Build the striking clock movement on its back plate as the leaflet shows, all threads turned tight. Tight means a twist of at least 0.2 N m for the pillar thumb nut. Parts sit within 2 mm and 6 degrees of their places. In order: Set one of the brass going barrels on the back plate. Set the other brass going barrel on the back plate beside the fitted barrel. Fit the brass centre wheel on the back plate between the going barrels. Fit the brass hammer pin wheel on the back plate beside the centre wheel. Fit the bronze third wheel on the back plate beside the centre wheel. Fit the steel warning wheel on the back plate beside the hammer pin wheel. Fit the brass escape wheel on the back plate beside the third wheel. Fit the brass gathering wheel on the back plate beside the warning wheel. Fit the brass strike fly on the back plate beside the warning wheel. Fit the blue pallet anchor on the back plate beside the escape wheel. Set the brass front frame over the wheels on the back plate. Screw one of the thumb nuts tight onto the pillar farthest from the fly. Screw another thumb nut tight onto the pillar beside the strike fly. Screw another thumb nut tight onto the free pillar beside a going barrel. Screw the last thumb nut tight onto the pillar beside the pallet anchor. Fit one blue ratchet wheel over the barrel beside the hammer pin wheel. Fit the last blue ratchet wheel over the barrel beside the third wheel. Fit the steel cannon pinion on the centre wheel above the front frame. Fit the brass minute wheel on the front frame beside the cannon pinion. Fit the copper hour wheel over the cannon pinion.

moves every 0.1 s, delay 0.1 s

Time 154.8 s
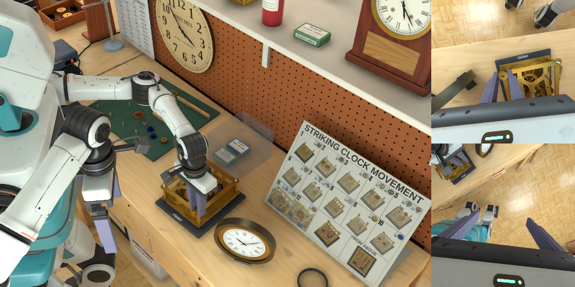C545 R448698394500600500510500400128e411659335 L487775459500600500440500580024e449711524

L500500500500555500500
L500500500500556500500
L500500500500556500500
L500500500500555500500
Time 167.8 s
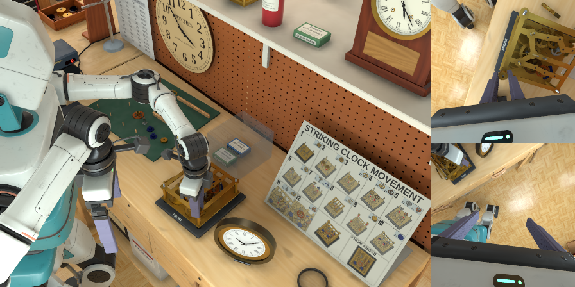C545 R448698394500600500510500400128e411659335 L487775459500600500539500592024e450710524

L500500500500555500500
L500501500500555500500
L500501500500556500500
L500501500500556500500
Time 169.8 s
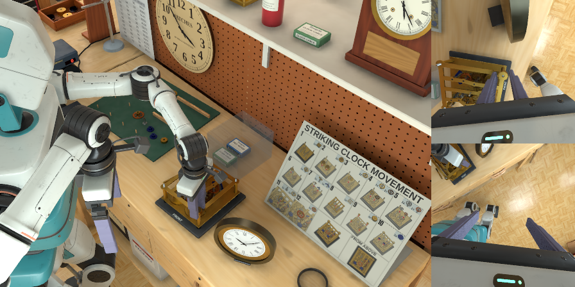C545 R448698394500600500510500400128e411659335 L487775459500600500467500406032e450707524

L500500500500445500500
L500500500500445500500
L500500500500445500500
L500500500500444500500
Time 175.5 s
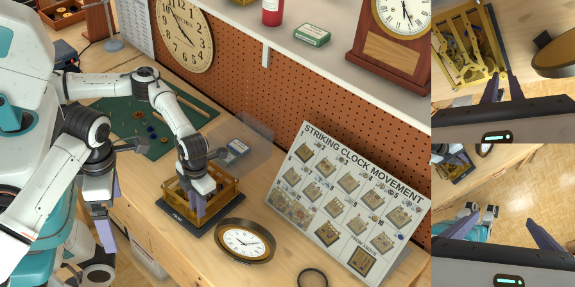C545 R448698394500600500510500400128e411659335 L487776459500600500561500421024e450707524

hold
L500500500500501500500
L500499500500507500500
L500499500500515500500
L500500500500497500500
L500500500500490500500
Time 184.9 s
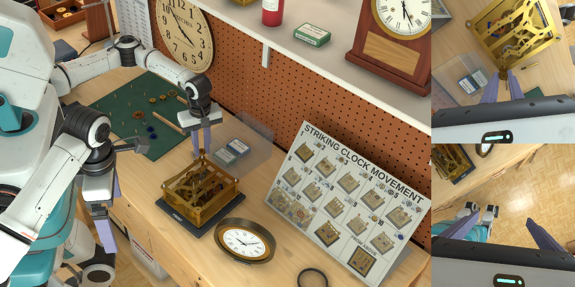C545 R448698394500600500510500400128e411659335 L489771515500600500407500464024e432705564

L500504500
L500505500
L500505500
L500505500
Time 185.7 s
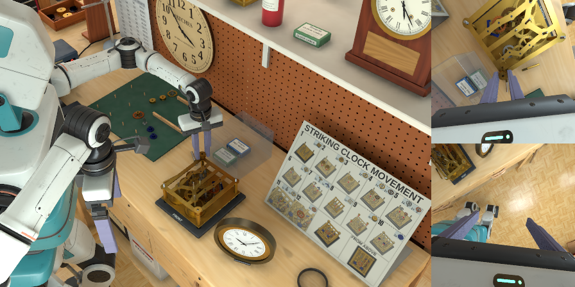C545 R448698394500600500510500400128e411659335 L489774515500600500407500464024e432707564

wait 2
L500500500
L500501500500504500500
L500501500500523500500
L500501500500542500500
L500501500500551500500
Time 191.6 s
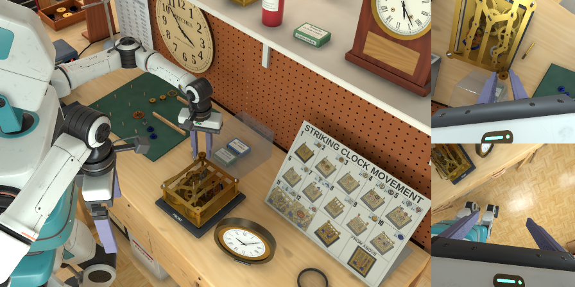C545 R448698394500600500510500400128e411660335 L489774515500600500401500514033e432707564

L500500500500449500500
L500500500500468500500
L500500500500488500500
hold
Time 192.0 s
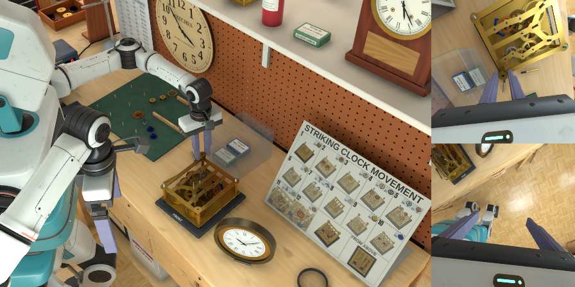C545 R448698394500600500510500400128e411660335 L489774515500600500414500448024e432708564

hold
hold
L500500500500500500490
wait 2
L500500500500523500500
L500500500500546500500
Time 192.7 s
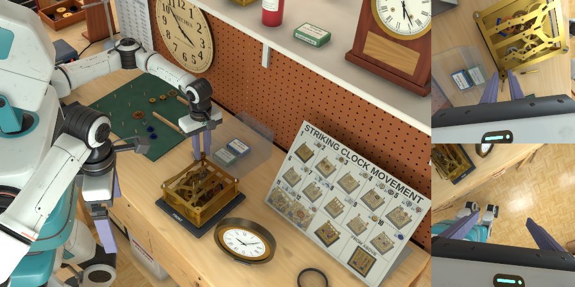C545 R448698394500600500510500400128e411660335 L489774515500600500413500450024e432708564

L500500500500555500500
L500500500500555500500
L500500500500556500500
L500500500500556501500
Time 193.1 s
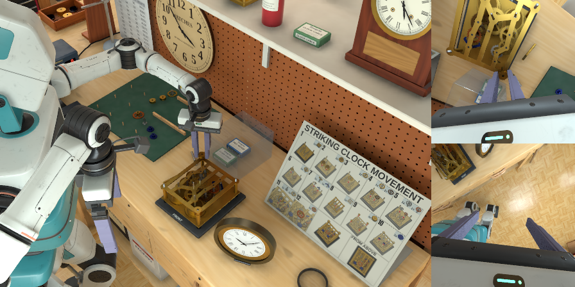C545 R448698394500600500510500400128e411660335 L489774515500600500404500529024e432708564

L500500500500555501500
L500500500500555500500
L501500500500556500500
L501500500500556500500
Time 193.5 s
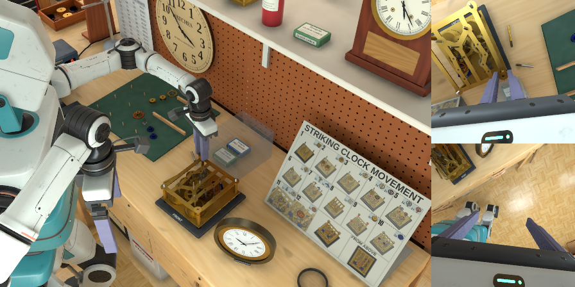C545 R448698394500600500510500400128e411660335 L489774515500600500457500590024e432708564

L501500500500555500500e500497500
L501500500500555500500
L501500499499555500500
L501500499499555500500
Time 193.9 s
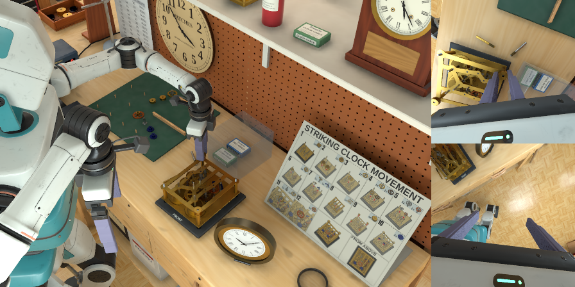C545 R448698394500600500510500400128e411659335 L489774515500600500538500593024e432707564

L501500499500556500500
L501500499500556500500
L500500499499555500500
L500500499499555501500
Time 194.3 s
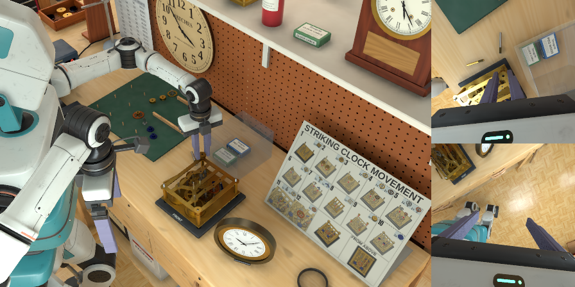C545 R448698394500600500510500400128e411660335 L489774515500600501594500534024e432707564

L500500499500556501500
L500500499500556500500
Re500500501 L500501499500556500500e500496500
L500501499500555501500
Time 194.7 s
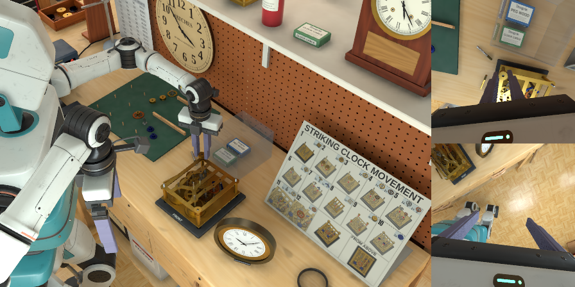C545 R448698394500600500510500400128e411660335 L489774515500600500588500453024e432707564

L500501499500555501500
L500501499500556500500
L500501499500556500500
L500501499500555501510
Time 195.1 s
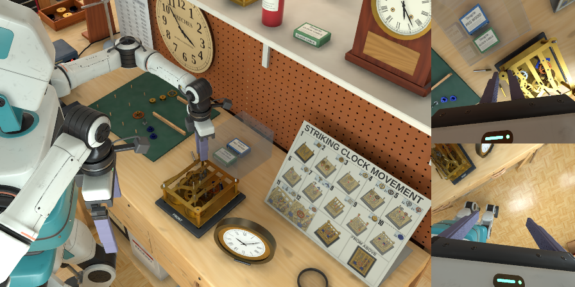C545 R448698394500600500510500400128e410660335 L489774515500600500525500403024e432706564

L500501499500555501508
L500501500500548500500
L500501500500510500500
L500500500500468500500
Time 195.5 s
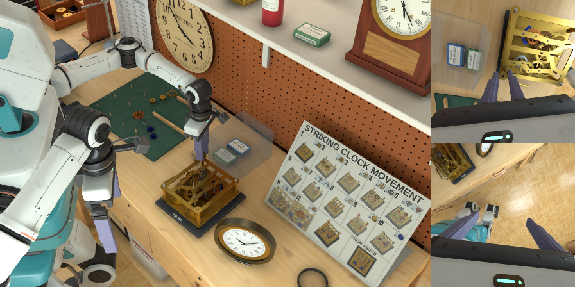C545 R448698394500600500510500400128e410660335 L489774515500600500456500410029e432706564

L500500500500448500500
L500500500500444500500e499499501
L500500500500444500500
L500500500500445500500
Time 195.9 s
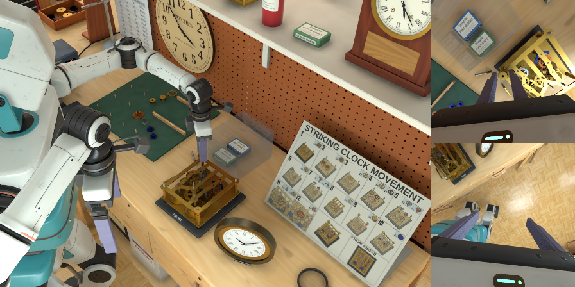C545 R448698394500600500510500400128e410660335 L489775515500600500530500405032e432707564

L500500500500445500500
L500500500500445500500
L500500500500445500500e499499501
L500500500500444499500
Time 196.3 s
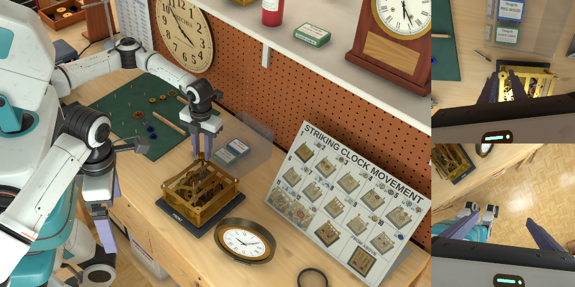C545 R448698394500600500510500400128e410660335 L489774515499600500590500457032e432707563

L500500500500444499500
L499500500500445500500
L500500500500445500500
L500500500500445500500e501499499
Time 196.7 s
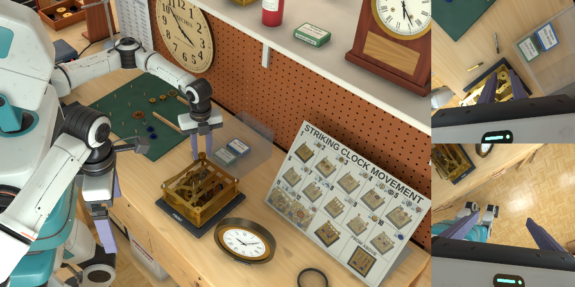C545 R448698394500600500510500400128e410659335 L489774515500600500592500538032e432707564

L500500500500445500500
L500500500500444500500
L500501500500444500500
L500500500500445500500
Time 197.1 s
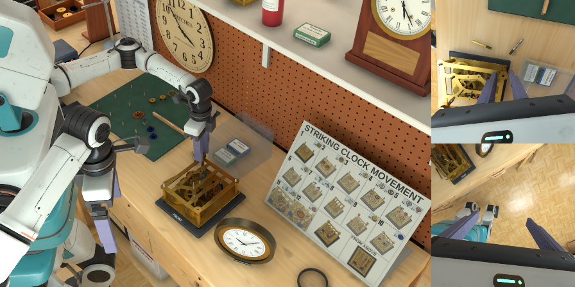C545 R448698394500600500510500400128e411659335 L489775515500600500533500594032e432707564

L500500500500445500500e501497500
L500500500501445500500
L500499500501445500500
L500499500500445500500
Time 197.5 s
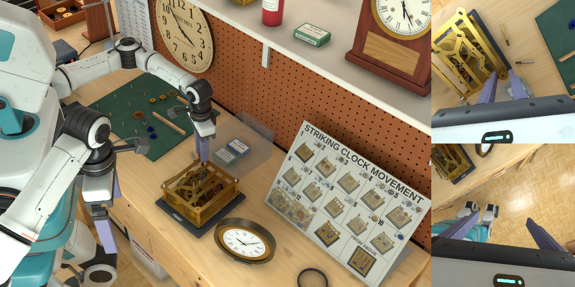C545 R448698394500600500510500400128e410661336 L489775515500600500453500588032e432707564

L500501500500444500500
L500500500500444500500
L500500500500445500500
L500500500501445500486
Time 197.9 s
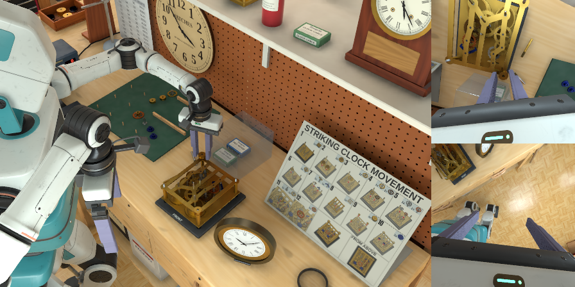C545 R448698394500600500510500400128e410660336 L489774515500600500403500525032e432708564

L500500500501445500500
L500500500500448500500
L500500500500467500500
hold
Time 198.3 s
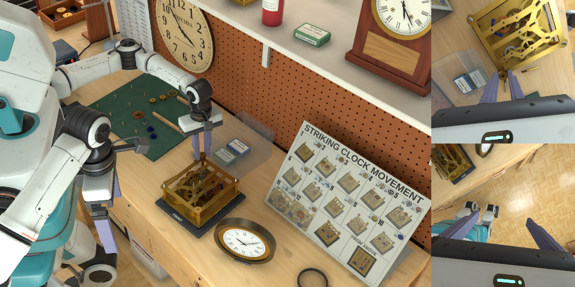C545 R448698394500600500510500400128e410660336 L489774515500600500413500450024e432708564

hold
hold
L500500500500500500490
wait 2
L500500500500523500500
L500500500500546500500
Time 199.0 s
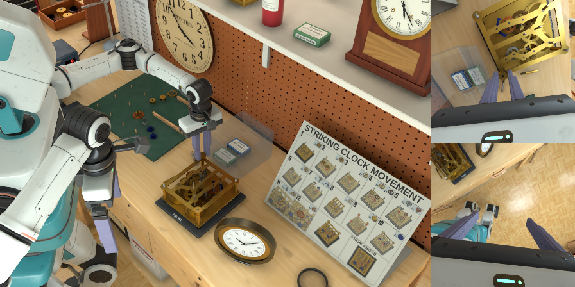C545 R448698394500600500510500400128e410660336 L489774515500600500413500450024e432708564

L500500500500555500500e499496501
L500500500500555500500
L500500500500555500500
L500500500500556500500
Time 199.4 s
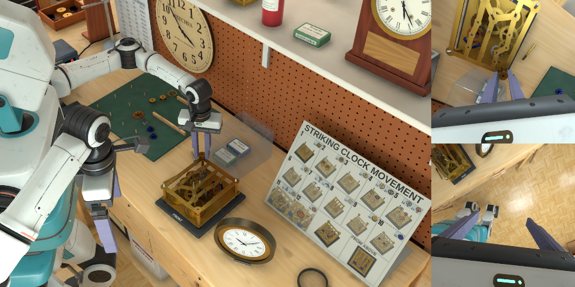C545 R448698394500600500510500400128e410660335 L489775515500600500404500529024e432707564

L500500500500556501500
L501500500500555501500
L501500500500555500500
L501500500500556500500
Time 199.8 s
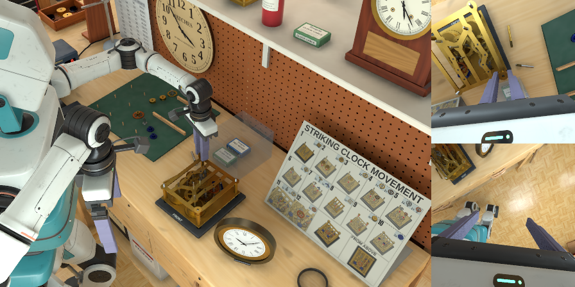C545 R448698394500600500510500400128e410660335 L489775515500600500457500590024e432708564

L501500500500556500500
L501500500499555500500
L501500499499555500500
L501500499499555500500e500497500
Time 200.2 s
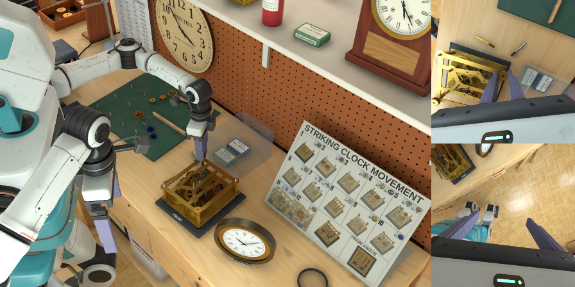C545 R448698394500600500510500400128e410660335 L489775515500600500538500593024e432708564

L501500499499556500500
L501500499499556500500
L501500499499555500500
L500500499500555500500
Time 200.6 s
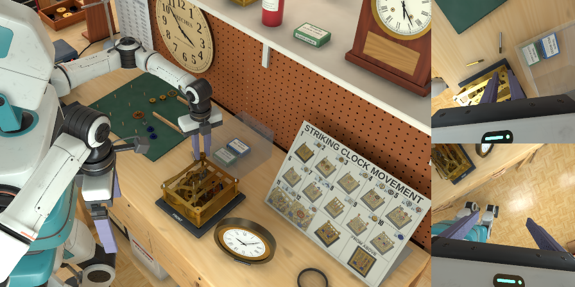C545 R448698394500600500510500400128e411659335 L489775515500600500594500534024e432707564

L500500499500556500500
L500500499500556501500
L500500499500555501500
L500500499499555501500
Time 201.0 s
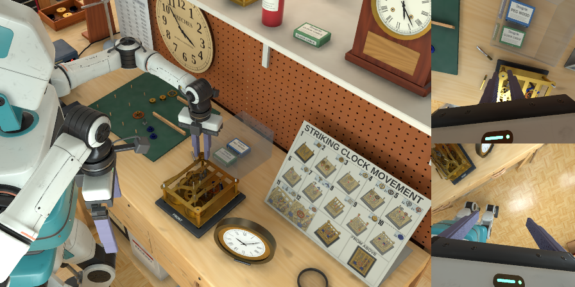C545 R448698394500600500510500400128e411659335 L489775515500600501589500453024e432707564

L500500499499556501500
L500500499500556500500
L500500499500555500500
L500500499500555500510
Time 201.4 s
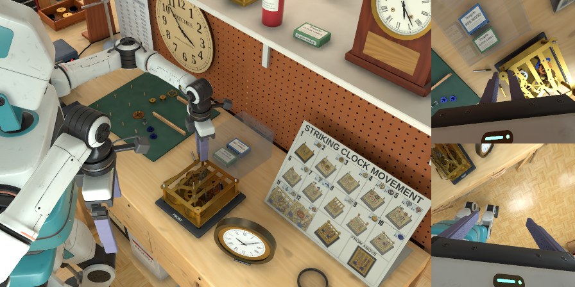C545 R448698394500600500510500400128e410659335 L489775515500600500525500403024e432707564

Re500500501 L500500499500556500508e500496500
L500500500500548500500
L500500500500509500500
L500500500500468500500
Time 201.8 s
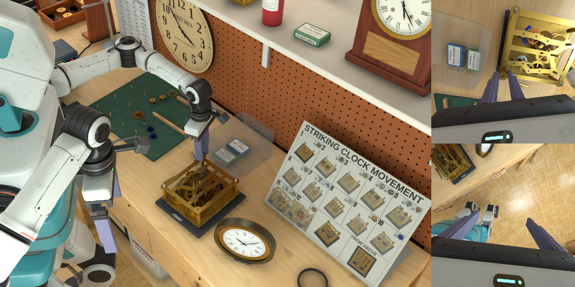C545 R448698394500600500510500400128e410659335 L489775515500600500457500410030e432706564

L500500500500448500500
L500500500500445500500
L500500500500445500500
L500501500500444500500
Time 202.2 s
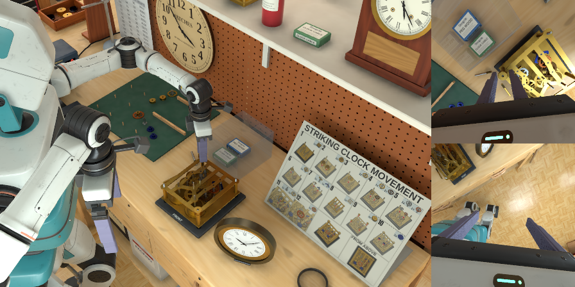C545 R448698394500600500510500400128e410659335 L489775514500600500529500404032e432707564

L500501500500444500500e499498501
L500500500500445500500
L500499501500445500500
L499500500500445500500
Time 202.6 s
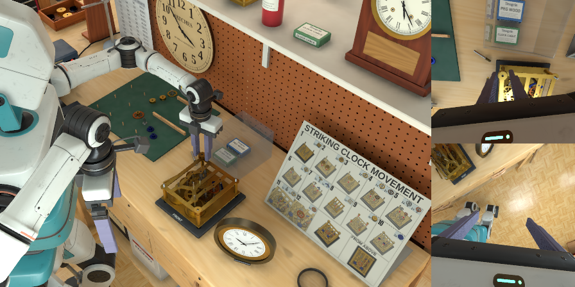C545 R448698394500600500510500400128e410659335 L489775514500600500590500457032e432706564

L500500500500444500500
L500500500500444500500
L500500500500445500500
L500500500501445500500
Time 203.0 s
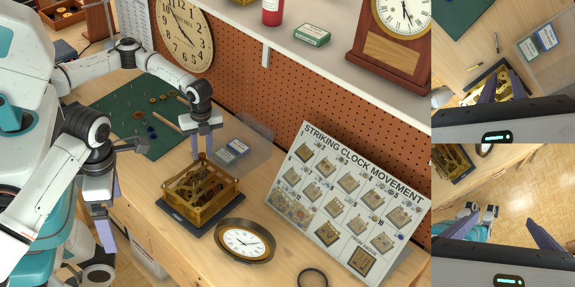C545 R448698394500600500510500400128e410659335 L489775515500600500592500539032e432707564

L500500500501445500500e500498500
L500500500500445499500
L500500500500444499500
L500500500500444500500
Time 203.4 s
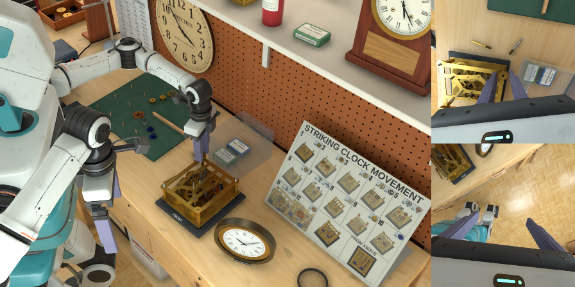C545 R448698394500600500510500400128e410659335 L489775515500600500534500594032e432707564

L500500500500445500500
L500500500500445500500
L500500500500445500500e499498501
L500500500500445500500
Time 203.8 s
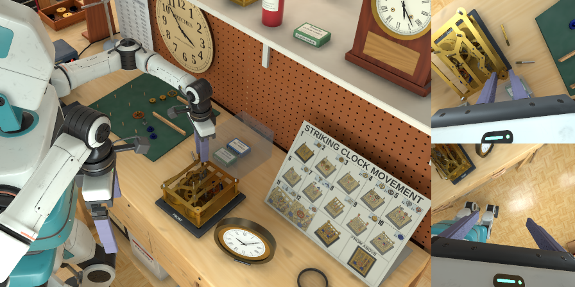C545 R448698394500600500510500400128e410659335 L489775515500600500453500588032e432708564

L500500500500445500500
L500500500501444500500
L500500500501444500500
L500500500500445500486
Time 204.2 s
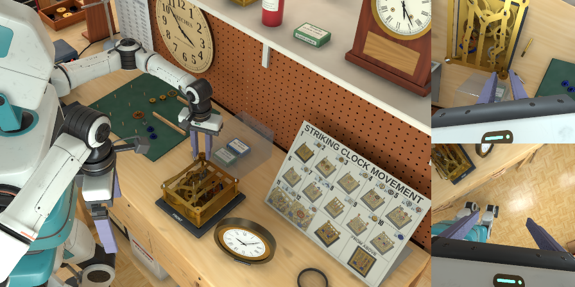C545 R448698394500600500510500400128e410659335 L489775515500600500403500524032e432708564

L500500500500445500500e501497500
L500500500500448500500
L500499500500468500500
L500499500500489500500
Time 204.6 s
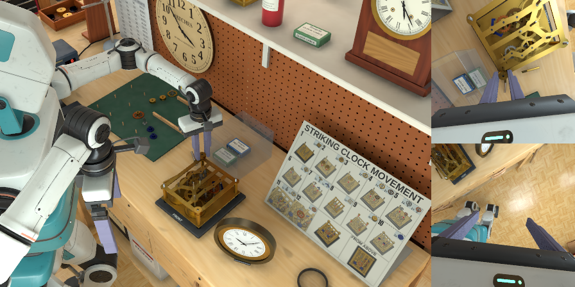C545 R448698394500600500510500400128e410661336 L489775515500600500413500450024e432708564

L500500500500498500491
hold
hold
hold
L500500500500523500500
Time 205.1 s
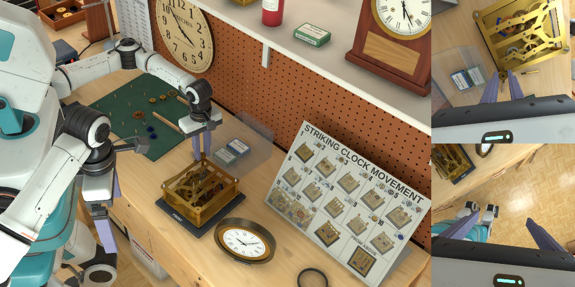C545 R448698394500600500510500400128e410660336 L489775515500600500415500447024e432708564

L500500500500547500500
L500500500500555500500
L500500500500555500500
L500500500500555500500
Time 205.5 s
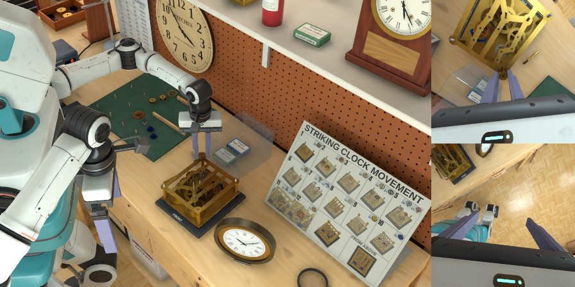C545 R448698394500600500510500400128e410660336 L489775515500600500400500509024e432708564

L500500500500555500500
L500500500500556500500
L500500500500556501500
L500500500500555501500
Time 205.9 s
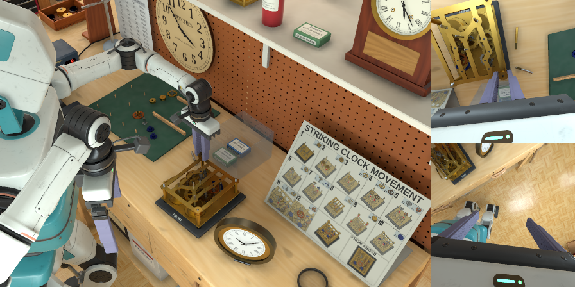C545 R448698394500600500510500400128e410660336 L489775515500600500440500580024e432708564

L500500500500555500500e500497500
L500500500500556500500
L500500500500556500500
L500500499500555500500
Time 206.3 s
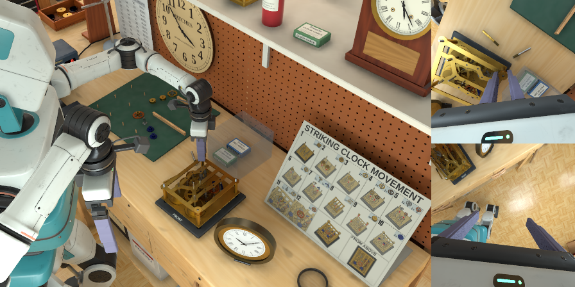C545 R448698394500600500510500400128e410660336 L489775515500600500518500598024e432707564

L500500499500555500500
L500500499500556500500
L500500499500556501500
L500500499500555501500
